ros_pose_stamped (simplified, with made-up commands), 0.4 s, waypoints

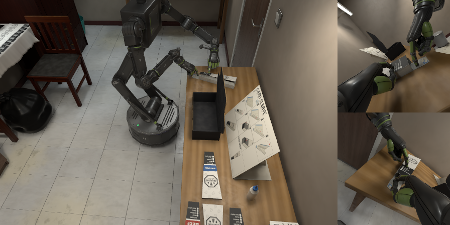R 359 -38 808, 2 3 -100, 99 16 3, 0, tips 33 78 94, 28 108 122, 5 40 64, -10 37 59, -22 37 54. L 502 41 816, 7 -45 -89, -16 87 -46, 0, tips 33 -78 95, 28 -111 121, 5 -40 64, -10 -38 59, -22 -38 54. Base. Camera 666 -1369 1901, -23 63 -74, 95 31 -3
right_pose: {position: {x: 0.3591, y: -0.0376, z: 0.8076}, orientation: {x: -0.649, y: -0.761, z: -0.020, w: 0.002}}
right_gripper: {position: 0.0000}
right_thumb: {thumb_x: 0.0331, thumb_y: 0.0779, thumb_z: 0.0943}
right_index: {index_x: 0.0283, index_y: 0.1078, index_z: 0.1224}
right_middle: {middle_x: 0.0053, middle_y: 0.0398, middle_z: 0.0635}
right_ring: {ring_x: -0.0097, ring_y: 0.0375, ring_z: 0.0589}
right_little: {little_x: -0.0222, little_y: 0.0373, little_z: 0.0542}
left_pose: {position: {x: 0.5016, y: 0.0414, z: 0.8162}, orientation: {x: -0.085, y: 0.968, z: -0.235, w: 0.017}}
left_gripper: {position: 0.0000}
left_thumb: {thumb_x: 0.0328, thumb_y: -0.0779, thumb_z: 0.0945}
left_index: {index_x: 0.0284, index_y: -0.1106, index_z: 0.1206}
left_middle: {middle_x: 0.0054, middle_y: -0.0405, middle_z: 0.0637}
left_ring: {ring_x: -0.0101, ring_y: -0.0376, ring_z: 0.0589}
left_little: {little_x: -0.0222, little_y: -0.0376, little_z: 0.0543}
base: {forward: 0.0000, left: 0.0000, turn_left: 0.000}

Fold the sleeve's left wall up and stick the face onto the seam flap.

right_pose: {position: {x: 0.3561, y: -0.0409, z: 0.7948}, orientation: {x: -0.651, y: -0.759, z: 0.010, w: 0.015}}
right_thumb: {thumb_x: 0.0333, thumb_y: 0.0780, thumb_z: 0.0950}
right_index: {index_x: 0.0274, index_y: 0.0990, index_z: 0.1245}
right_ring: {ring_x: -0.0097, ring_y: 0.0375, ring_z: 0.0588}
right_little: {little_x: -0.0221, little_y: 0.0375, little_z: 0.0543}
left_pose: {position: {x: 0.5012, y: 0.0386, z: 0.8078}, orientation: {x: -0.054, y: 0.971, z: -0.234, w: 0.011}}
left_index: {index_x: 0.0291, index_y: -0.1064, index_z: 0.1226}
left_middle: {middle_x: 0.0054, middle_y: -0.0405, middle_z: 0.0636}
left_ring: {ring_x: -0.0101, ring_y: -0.0377, ring_z: 0.0587}
left_little: {little_x: -0.0220, little_y: -0.0376, little_z: 0.0543}
